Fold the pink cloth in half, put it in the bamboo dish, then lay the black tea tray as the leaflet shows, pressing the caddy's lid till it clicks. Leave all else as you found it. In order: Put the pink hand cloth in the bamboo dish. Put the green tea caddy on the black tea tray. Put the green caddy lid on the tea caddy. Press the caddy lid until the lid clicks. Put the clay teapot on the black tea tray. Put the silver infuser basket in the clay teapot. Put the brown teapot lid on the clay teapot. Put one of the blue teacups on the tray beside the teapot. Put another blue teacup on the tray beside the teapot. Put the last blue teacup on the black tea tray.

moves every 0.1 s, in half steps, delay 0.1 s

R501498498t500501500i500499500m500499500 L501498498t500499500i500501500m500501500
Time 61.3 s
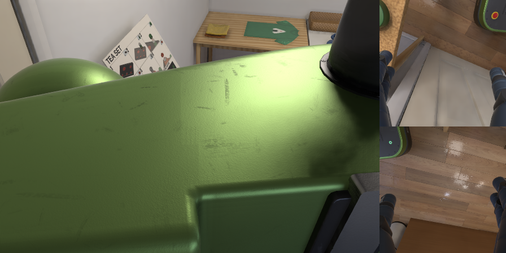C540 R576740420500600500491500600126t500425646i512574647m488574647e580652357 L457740409499600500509500400126t500575645i512426647m488426647e466652346

R504496501504506499500t500509500i500491500m500491500 L496494501504494501500t500491500i500509500m500509500
R510490507509516498500t500512500i500488500m500488500 L490490506509484505500t500488500i500512500m500512500
R516484511516526496500t500511500i500489500m500489500 L481484509515474506500t500489500i500511500m500511500
R520478516518534495500t500510499i500490499m500490499 L476480512517466507500t500489500i500511500m500511500
R525476515520538495500t500511500i500489500m500489500 L474476511519462507500t500489500i500511500m500511500
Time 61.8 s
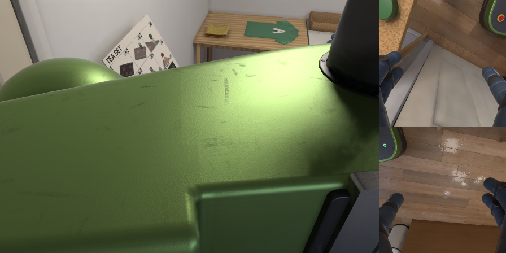C540 R578738422502600506501494600107t500437646i512561647m488561647e580653355 L455739410497600506519506402108t500563646i512438647m488438647e466654344

R526474518522540496500t500511500i500489500m500489500 L472474511520460510500t500489500i500511500m500511500
R527472514522542496500t500512500i500488500m500488500 L473472507520458510500t500489500i500511500m500511500
R526468512520542495500t500511500i500489500m500489500 L473468507519458507500t500489500i500511500m500511500
R525466507520542497500t500511500i500489500m500489500 L474466503519458505500t500489500i500511500m500511500
R526462505519544499500t500511500i500488500m500488500 L473462499517458505500t500489500i500511500m500511500
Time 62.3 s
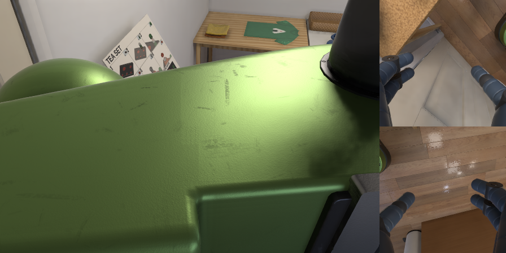C540 R584732426510597520532478592070t500456646i512543647m488543647e583658346 L448732413486597518549522416072t500545646i512456647m488456647e465658334

R527460501518544501500t500512500i500488500m500488500 L474460497518456503500t500489500i500512500m500512500
R526458497518544501500t500512500i500488500m500488500 L475458493518456503500t500488500i500512500m500512500
R524456494516544501500t500504499i500497499m500497499 L478456490518456501500t500498500i500501500m500501500
R524454490516544502500t500515496i500488497m500488497 L479454486516456501500t500489497i500508498m500508498
R522450488515544504500t500504499i500497499m500497499 L482452484515454498500t500495500i500505500m500505500
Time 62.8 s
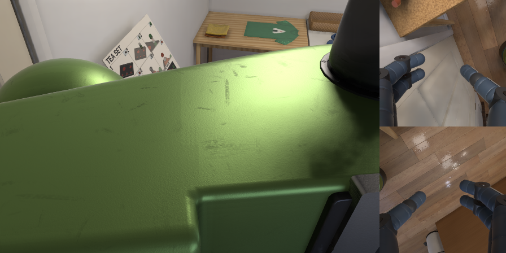C540 R590723426517594528560467573043t500470645i512530646m488530646e584660337 L443723412478594524573533440048t500533646i512468647m488468647e466661325

R521450483515546506500t500515496i500488498m500488498 L482450482515454498500t500488497i500510498m500510498
R520448481514546508500t500497501i500502501m500502501 L486448477516454496500t500479493i500517496m500517496
R517446478514544508500t500507499i500494500m500494500 L489446474516456494500t500496500i500503500m500503500
R515444475512544510500t500493503i500504502m500504502 L490444470515456492500t500507503i500496502m500496502
R512444472512544510500i500503501m500503501 L492444469513458491500
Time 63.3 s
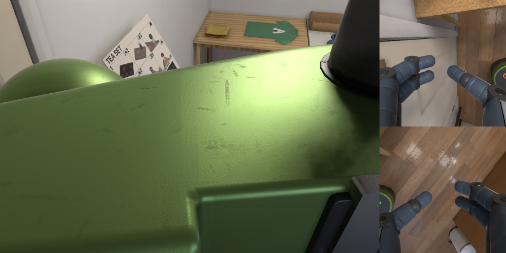C540 R594712422522593531582465545027t500478644i512523646m488523646e584663328 L440712408472592526589535471024t500520644i512478646m488478646e467663316

R511444470511542512500 L495442467513458491500
R509444467511540513500 L497444468513460489500
R505442466511540513500 L502444465513460489500i500499500m500499500
R504442464510538515500 L504444466512462487500
R501444461508536515500 L507442462510462486500
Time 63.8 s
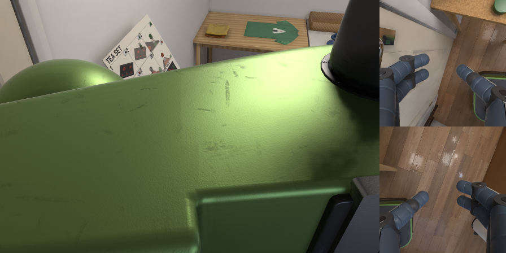C540 R596701417523592531594470518037t500472646i512527647m488527647e584664320 L439701401472592527596530500037t500527646i512474647m488474647e469664309

R498444462508536517500 L508442463510464486500
R496444462508534517500 L510442463511466484500
R494442461508532517500 L515444463511468484500
R493442459508532517500 L517444461511470484500
R489442457507530519500 L518444459509470484500
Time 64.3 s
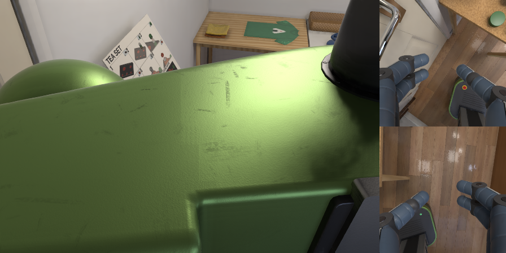C540 R595688408519593531598483490037t500472646i512527647m488527647e582664310 L442688393476593527594516528037t500527646i512473647m488473647e473664300

R487442457505530520500 L520442460509470482500
R486442454505528520500 L522442460509470482500
R487448459505526518500 L521446462509474484500
R490456464504522514500 L518456468508480486500
R493468475504514509500 L513468477505486491500
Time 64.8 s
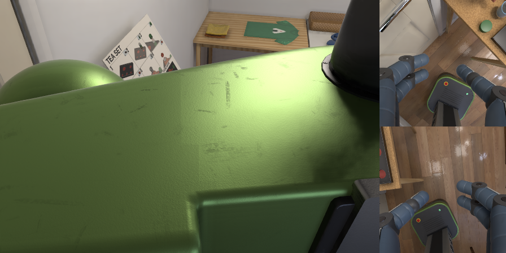C540 R592677400513594532596496471037t500472646i512527647m488527647e580664304 L446677386481594529588504546037t500527646i512473647m488473647e476664294

R496482484502508507500
hold
L501498498
hold
hold
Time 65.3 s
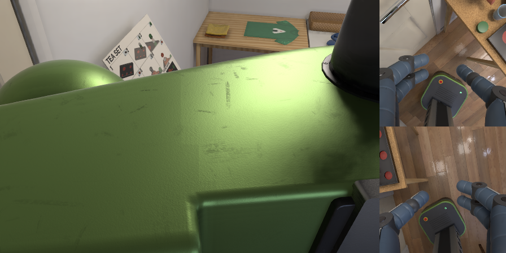C540 R591674398511594532594501466037t500472646i512527647m488527647e579663302 L447674384483594529586500551037t500527646i512473647m488473647e477663292

hold
hold
R501498496 L500498494
R501498496
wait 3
B500499501
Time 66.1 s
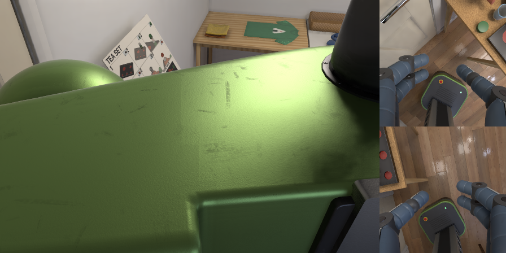C540 R592674397511594532594500466037t500472646i512527647m488527647e579663301 L447674384483594529586500550037t500527646i512473647m488473647e477663292

B502496502
B504493505
B505489507
B507485509
B509481512
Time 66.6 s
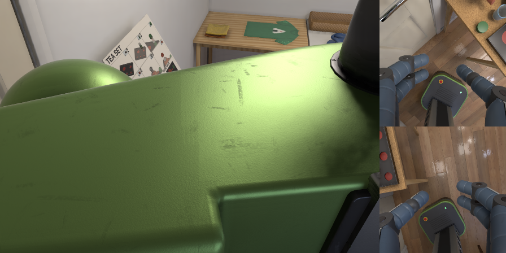C540 R593674400511594533595500468037t500472646i512527647m488527647e582663304 L449674384482594529585500552037t500527646i512473647m488473647e480663293

B510478514
B512475516
B514472519
B515469521
B516465523
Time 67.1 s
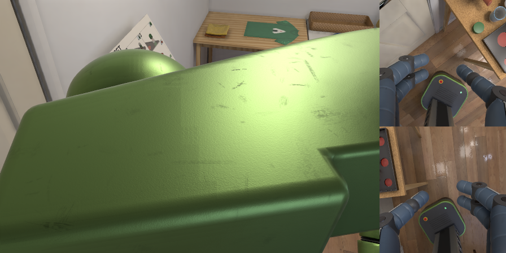C540 R599674412509594533597500474037t500472646i512527647m488527647e592663314 L456674387480594528582500557037t500527646i512473647m488473647e492663298

R503500499 B518462525
L504498500 B520459527
B522457528
B523454530
B524451532
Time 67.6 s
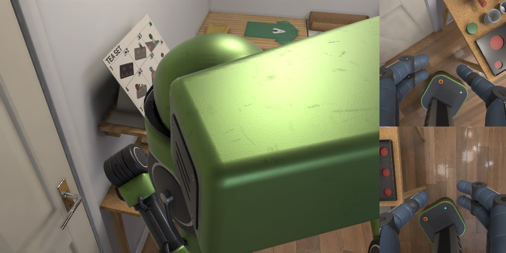C540 R606674432505594534599500484037t500472646i512527647m488527647e610663333 L467674392478594526576500565037t500527646i512473647m488473647e511663307

B525449534
B526447535
B527444537
B529442538
B530441539
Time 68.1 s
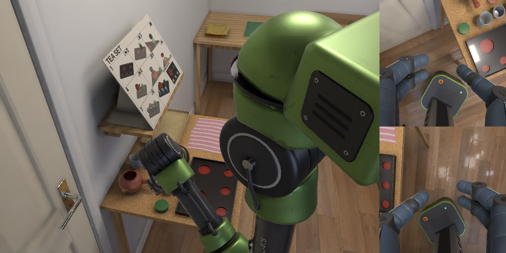C540 R613674459500594534600500497037t500472646i512527647m488527647e629663361 L481674401474594522566500575037t500527646i512473647m488473647e535663322

B530440540
B531438541
B532437542
B533436542
B533435543
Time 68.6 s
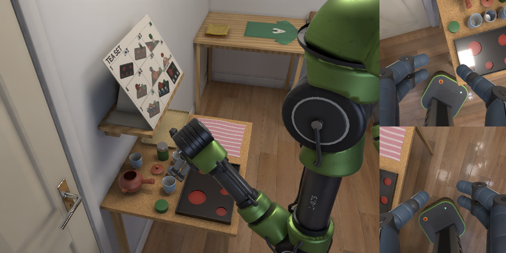C540 R617674492495594534599500513037t500472646i512527647m488527647e648663397 L495674414471594518554500584037t500527646i512473647m488473647e561663344

B533434543
B533434544
B534434544
B534433544
B533433544
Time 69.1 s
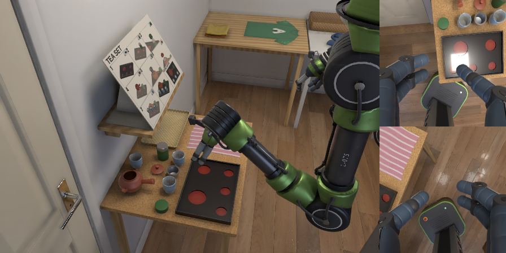C540 R615674527489594532595501530037t500472646i512527647m488527647e661663439 L508674430468594513539500592037t500527646i512473647m488473647e584663372

B533434544
B533435543
B533435542
B532436542
B532438542
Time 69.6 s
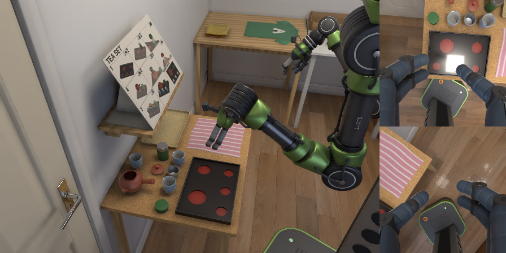C540 R607674562484594530589501545037t500472646i512527647m488527647e667663482 L518674448467594507523500597037t500527646i512473647m488473647e603663403

B531439541
B530440540
B529441538
B528443537
B527445536
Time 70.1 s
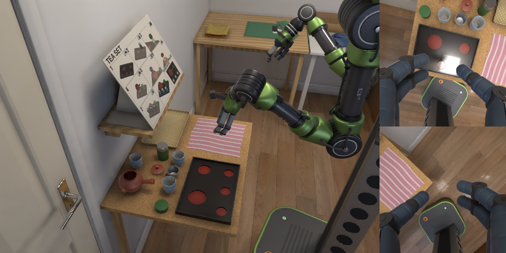C540 R594674592480594527581500558037t500472646i512527647m488527647e666663523 L524674465466594502507500600037t500527646i512473647m488473647e615663435

B526448535
B525450533
B524452532
B523455530
B521457528
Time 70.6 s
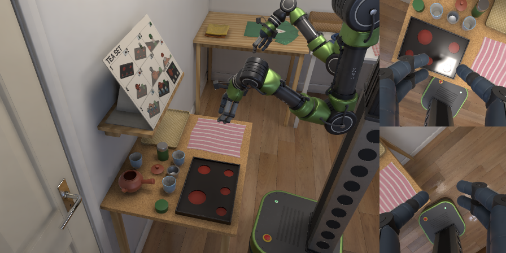C540 R580674615476594524573501568037t500472646i512527647m488527647e661663557 L527674480466594498494500600037t500527646i512473647m488473647e622663462

B519460526
B518463524
B516467522
B514470520
B513473518
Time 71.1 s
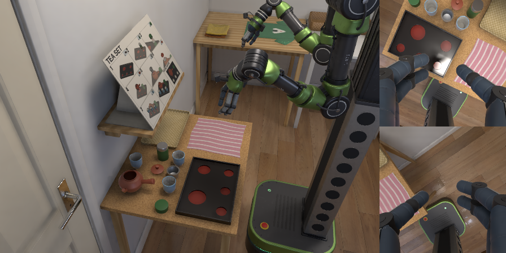C540 R568674632474594522566501576037t500472646i512527647m488527647e652663585 L528674492466594494484501599037t500527646i512473647m488473647e624663487

B512476516
B510479513
B508483511
B506486509
B504490506
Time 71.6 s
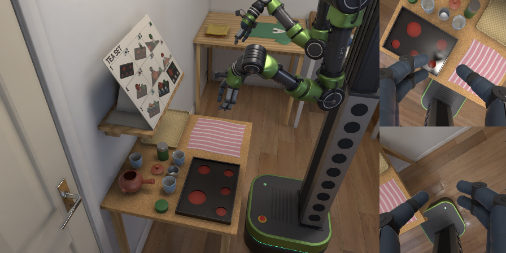C540 R561674640473594521562501579037t500472646i512527647m488527647e648663597 L528674498467594493479501598037t500527646i512473647m488473647e624663498

B503494504
hold
hold
hold
hold
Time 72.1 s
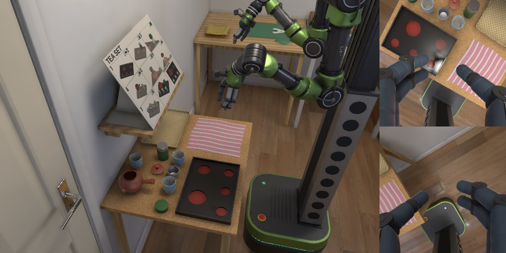C540 R560674640473594520561500579037t500472646i512527647m488527647e647663598 L528674499467594492479500598037t500527646i512473647m488473647e624663499

hold
hold
L502500502
R502506500e500508500 L502506500e500508500
R502516498e500518500 L502516498e500518500
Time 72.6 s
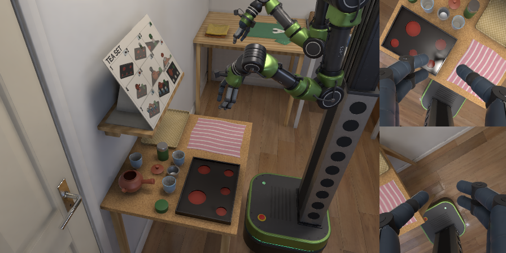C540 R560674640473594520561500579037t500472646i512527647m488527647e647663599 L528674499467594492479500598037t500527646i512473647m488473647e624663499

R504528498e500530500 L504528498e500530500
R504540500e500542500 L504540498e500542500
R502550500e500550500 L502550500e502550500
R502560500e504552498 L502560500e504552500
R502562500e506552496 L502562500e506552502
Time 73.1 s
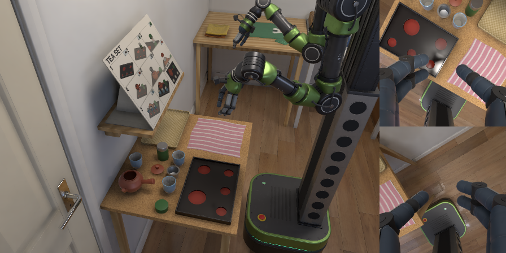C540 R560682640473594521561500579037t500472646i512527647m488527647e647670598 L528682499467594492479500598037t500527646i512473647m488473647e624670499

R502558500e504552498 L502558500e504552500
R502554500e502552500 L502552500e502552500
R502552498e500552500 L502552500e500552500
R502552498e500552500 L502552500e500552500
R502550500e500552500 L502550500e500552500
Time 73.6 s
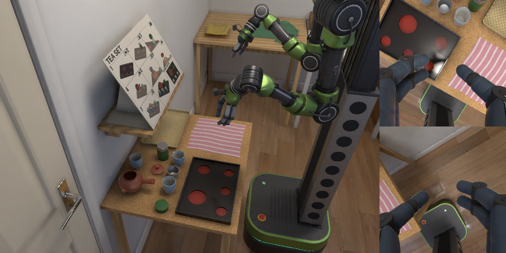C540 R560695640473594521561500579037t500472646i512527647m488527647e648681598 L528695499467594492479500598037t500527646i512473647m488473647e625681499

R502550500e500552500 L504552500e500552500
R502550500e500552500 L504550500e500552500
R502552500e500552500 L502552500e500552500
R504550500e500552500 L502550498e498552500
R504552500e500552500 L502552498e500552500
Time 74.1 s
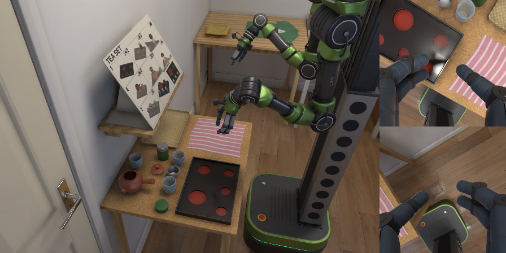C540 R560707640473594521561500579037t500472646i512527647m488527647e648694598 L528707499467594492479500598037t500527646i512473647m488473647e625694499

R502550500e500552500 L502550500e498552500
R502550500e500552500 L502550500e500552500
R502548500e498552502 L502548500e498552500
R502548500e498552500 L502548500e498552500
R502548500e500552500 L502548500e498552500
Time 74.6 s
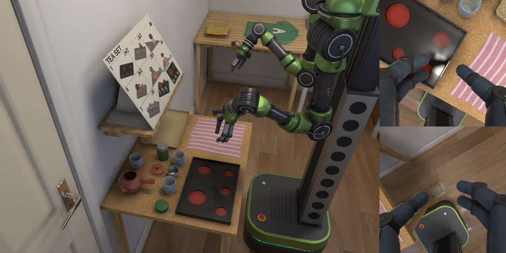C540 R560717640473594521561500579037t500472646i512527647m488527647e648703598 L528717499467594492479500598037t500527646i512473647m488473647e625703499

R502552498e500552500 L502552500e500552500
R502552498e500552500 L502552500e500552500
R502552498e500552500 L502554500e500552500
R502550500e500552500 L502550500e500552500
R502550500e500552500 L502550500e500552500
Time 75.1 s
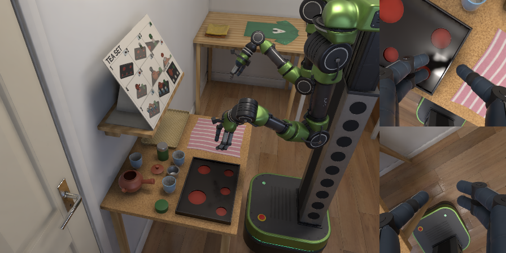C540 R560728640473594521561500579037t500472646i512527647m488527647e648714598 L528728499467594492479500598037t500527646i512473647m488473647e625714499

R502546500e498552502 L502546498e498552500
R502538500e494552504 L502538498e492552498
R502528500e494542504 L502528500e492542498
R502516500
L502506500
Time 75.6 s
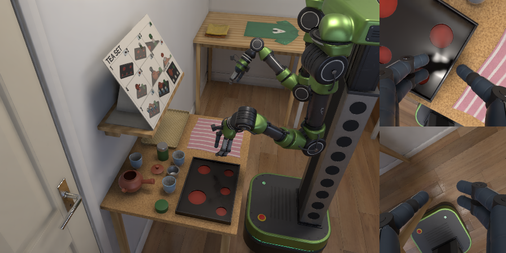C540 R560736640473594521561500579037t500472646i512527647m488527647e647725598 L528737499467594492479500598037t500527646i512473647m488473647e624725499

hold
hold
R495508476498496496500 L502508510502504496500
R488516448494492494500 L501514522502508492500
R479524419492488490500 L501522534504514488500
R474528399490486488500 L502528544503518486500
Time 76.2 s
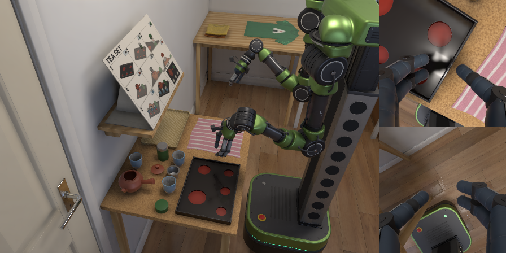C540 R558739635474595518559501581037t500472646i512527647m488527647e648726599 L528738501469595494481500598037t500527646i512473647m488473647e623726498

R472532389489484486500 L502532550503520482500
R470534385487482484500 L502534554503520482500
R470534383487482484500 L502534554503520480500
R468534383487482484500 L502534554503520480500
R470532383489482484500 L502534556503522480500
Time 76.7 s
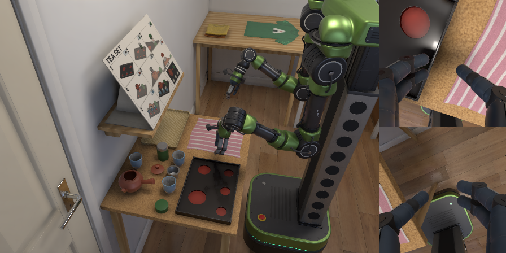C540 R553745614483598509550501587037t500472646i512527647m488527647e646727602 L528745511480598499494500600037t500527646i512473647m488473647e618727497

R469532381489482484500 L502534556503522480500
R470532383489482484500 L502534554501520482500
R470532387489484484500 L502530550501518482500
R474528403491486486500 L502526542501516486500
R481520425494490488500 L501518532502512488500
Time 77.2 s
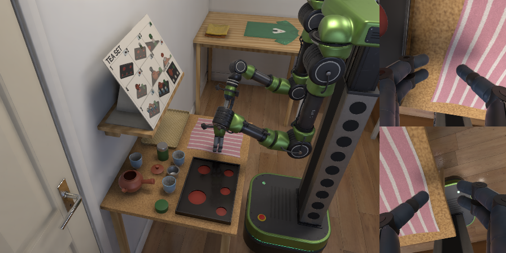C540 R546752589494600501539501592037t500472646i512527647m488527647e637727605 L529753523495600502509499600037t500527646i512473647m488473647e611727497

R488512454 L503510518
R495504478496496498500 L502504508
hold
hold
hold
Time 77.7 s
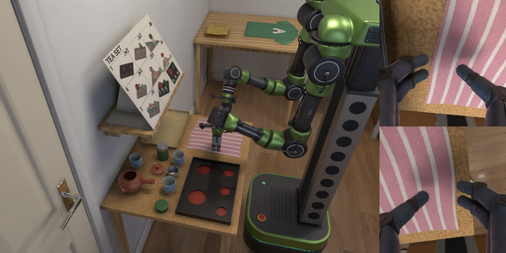C540 R543755579499600498534502594037t500472646i512527647m488527647e631727604 L529755527500600502514498599037t500527646i512473647m488473647e607727498

hold
hold
L500500500
R500500500
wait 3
R502520502 L502518502
R502538502 L502538502
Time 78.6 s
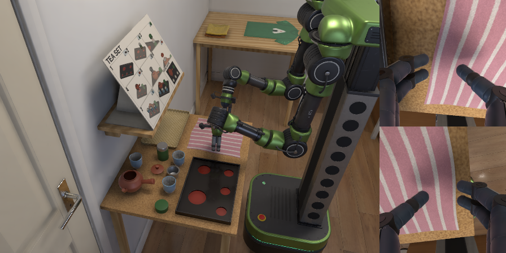C540 R543755579499600498534502594037t500472646i512527647m488527647e631727604 L529755527500600503514497599037t500527646i512473647m488473647e607727498

R502546502 L504546502
R502540502 L502540500
R502524500 L502524500
R502512500
hold
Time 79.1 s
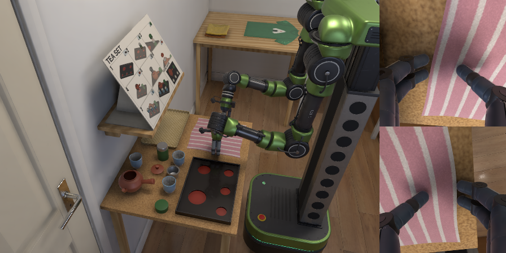C540 R543762579499600498534502594037t500472646i512527646m488527646e633727604 L529762527500600502514498599037t500527646i512474646m488474646e609727498

Li500499500
L502508500t500501499m500499500
hold
R502506498t500505500i500496501m500496501 L502506502t500495500i500504501m500504501
R500504496 L502504504t500496501i500504501
Rt500505500 L502502506m500504501
R500504494t500506500i500494500m500495500 L502504508t500495500i500506500m500505500
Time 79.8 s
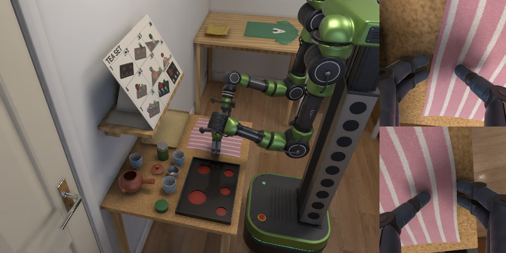C540 R543762579499600499534502594033t500476646i512527647m488527647e633727604 L529762527500600502514498599034t500524646i512473647m488473647e609727498

R500504492t500505500m500494500 L502504508t500494499m500506499
R498504490t500505500i500493499 L502504508t500494499i500506499
R498504490t500506500m500494499 L502504508t500495500i500506500m500507499
R498504490t500505500i500492499m500494500 L502502508t500496500i500506500
R500504492t500505500m500494500 L502502508t500496500i500505500
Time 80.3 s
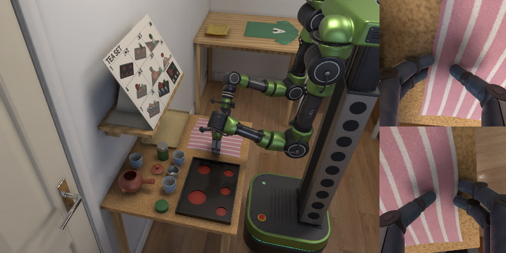C540 R542762578499600499534501594024t500483646i512528648m488521647e632727604 L529762528500600502514498599024t500517645i512482647m488472647e609727498

R500502492t500506500i500497499m500495500 L502502508t500495500i500506500m500502500
R500502490t500505500m500494500 L502502508t500495500i500506500
R500502490t500506500m500494500 L504500508t500496500i500506500
R500502492t500506500i500499500m500494500 L504500508t500495500i500506499
R500502494t500505500m500493499 Lt500495500i500506499m500502499
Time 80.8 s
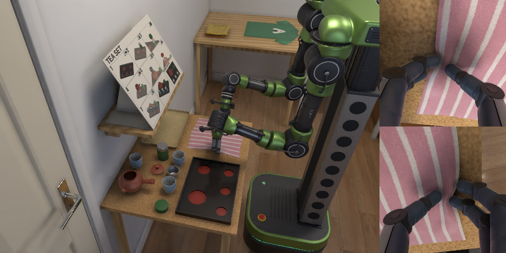C540 R542762576499600499534502594012t500492646i512526647m488516648e632727604 L529762530500600502514498599013t500510645i512490647m488471647e609727498

Rt500506500m500492499 L502502504t500495500i500506500
Rt500505500m500491499 Lt500495500
L500500500500498500500t500495500i500506500
Rm500491499 Lt500494500i500502499
R502504496t500506497i500495499m500491497 Lt500493497i500507497m500505500
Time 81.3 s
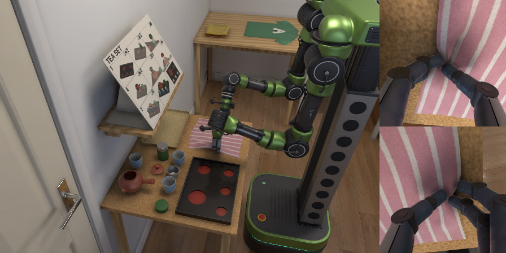C540 R542762576499600498534502594006t500498646i512527647m488514649e631727604 L529762530500600502514498599007t500506647i512492648m488473646e609727498

Rt500516491i500486496m500483492 Lt500483490i500516492m500514497
Rt500523484i500479493m500476488 Lt500475484i500525488m500521494
Rt500523484i500480493m500475488 Lt500475483i500526487m500519493
Ri500486495 Lm500512495
Rm500475488 Lt500477485i500526487m500510496
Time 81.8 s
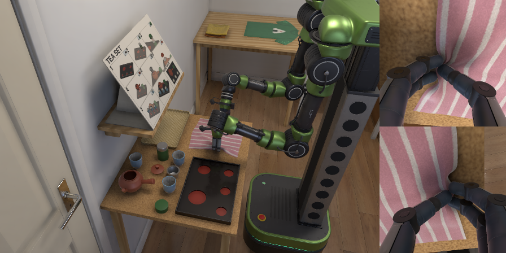C540 R542762576499600498534502594000t500503643i512516644m488513647e631727604 L529762530500600502514498599000t500501644i512493647m488486643e609727498

hold
R502496500 L502494500
R502478500 L502478500
R500458500 L502456500500500502500
R500436500502500504500 L500436500500500504500
R500422502502500508500 L498422498500500508500
R498410502504500512500 L496410498503500514500
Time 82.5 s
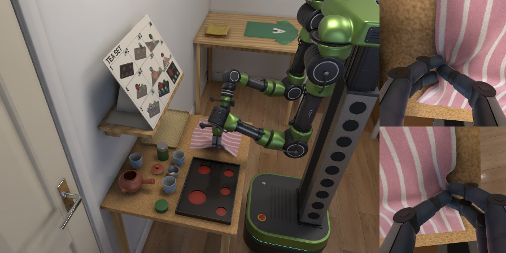C540 R541755576498600498534502594000t500504643i512515644m488511647e630727604 L529755530499600502514498599000t500501644i512493648m488487643e608727498

R496402504507500516500 L496404498503500516500
R494400504507500518500 L494400500503500518500
R496404504507500516500 L494406500501500518500
R496420504507500514500 L494420500501500516500
R498442502504500510500 L496442498500500512500
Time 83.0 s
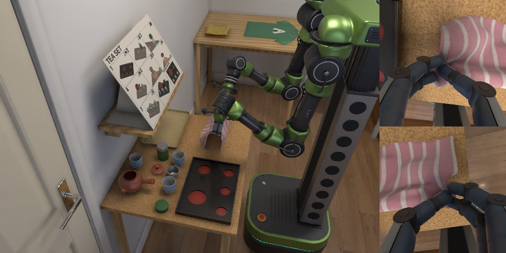C540 R540736576487599502534503594000t500504643i512515644m488511647e626726603 L528736531488599504514498599000t500501644i512493647m488487643e604726499

R500468502 L500466498
hold
hold
hold
R502500502
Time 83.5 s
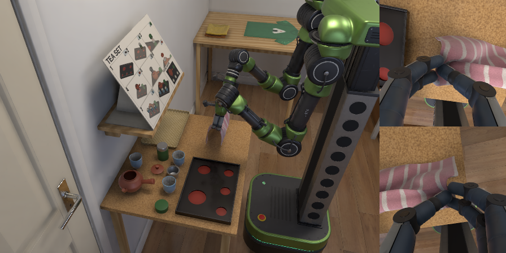C540 R539729577483598504533502594000t500504643i512515644m488510647e623726602 L527729531483598505514498599000t500501644i512493647m488487643e602726499

hold
hold
hold
hold
hold
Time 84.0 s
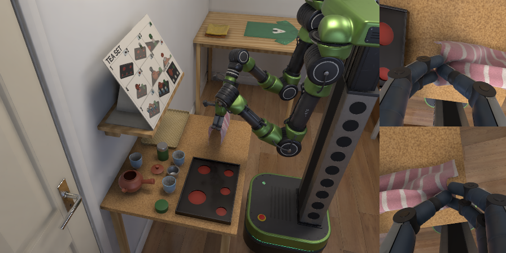C540 R539729577483598504533502594000t500504643i512515644m488510647e623726602 L527729531483598505514498599000t500501644i512493647m488487643e602726499

hold
hold
hold
hold
hold
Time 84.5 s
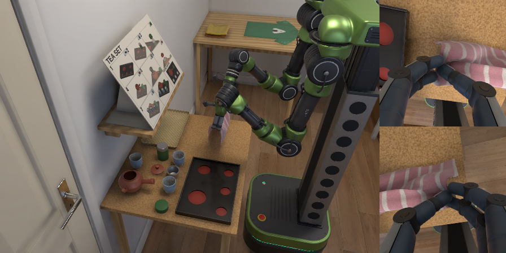C540 R539729577483598504533502594000t500504643i512515644m488510647e623726602 L527729531483598505514498599000t500501644i512493647m488487643e602726499

hold
hold
hold
hold
hold
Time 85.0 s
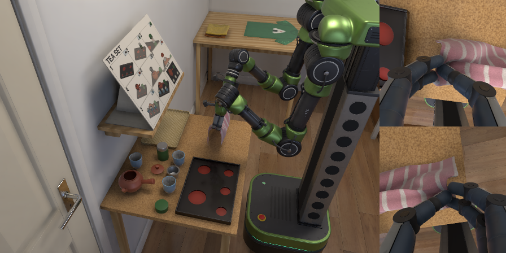C540 R539729577483598504533502594000t500504643i512515644m488510647e623726602 L527729531483598505514498599000t500501644i512493647m488487643e602726499

hold
hold
hold
hold
R480516507502504504500 L480516505500494504500
